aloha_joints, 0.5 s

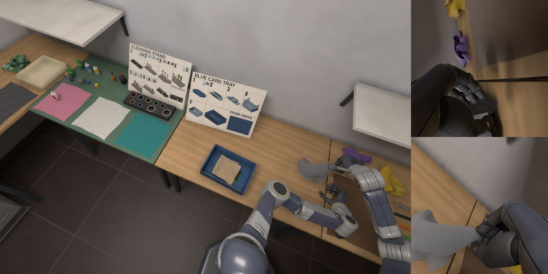R joints 26 68 -57 91 28 -95 39, 598 -148 199, 9 -13 -99, 100 -2 9, 0, tips 15 44 123, 21 57 126, 4 55 125, -12 50 122, -27 53 110. L joints -23 69 -89 61 13 -75 30, 536 -180 56, 57 46 -68, -62 78 1, 28, tips 15 -27 124, 21 -69 125, 4 -70 125, -12 -69 122, -28 -71 109. Torso joints 500. Base. Camera 61 334 1004, 48 15 -86, 37 -93 5
[-0.404, 1.203, -1.552, 1.056, 0.225, -1.309, 0.521, 0.29, 0.015, -0.027, 0.124, 0.021, -0.069, 0.125, 0.004, -0.070, 0.125, -0.012, -0.069, 0.122, -0.028, -0.071, 0.109, 0.447, 1.182, -0.995, 1.586, 0.484, -1.661, 0.672, 0.00, 0.015, 0.044, 0.123, 0.021, 0.057, 0.126, 0.004, 0.055, 0.125, -0.012, 0.050, 0.122, -0.027, 0.053, 0.110, 0.500, 0.000, 0.000, 0.000]

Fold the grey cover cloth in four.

[-0.385, 1.204, -1.525, 0.977, 0.217, -1.315, 0.526, 0.30, 0.015, -0.025, 0.125, 0.021, -0.069, 0.126, 0.004, -0.069, 0.126, -0.012, -0.069, 0.122, -0.028, -0.071, 0.109, 0.446, 1.182, -0.995, 1.587, 0.484, -1.662, 0.673, 0.00, 0.016, 0.049, 0.121, 0.021, 0.050, 0.123, 0.004, 0.053, 0.124, -0.012, 0.050, 0.122, -0.027, 0.052, 0.109, 0.500, 0.000, 0.000, 0.000]
